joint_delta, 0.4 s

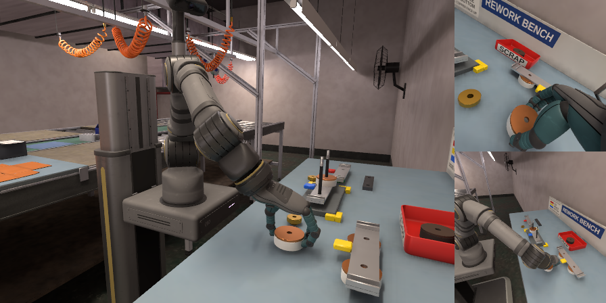R joints 52 27 8 92 44 53 -64, 471 -241 23, 0 31 -95, 100 0 0, 44, tips 13 7 105, 18 63 105, 3 63 105. Torso joints 425. Base. Camera 582 -698 258, -45 87 -19, 89 46 0

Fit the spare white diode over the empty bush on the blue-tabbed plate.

R438416509508467509620485t501520498i500487498m500491498
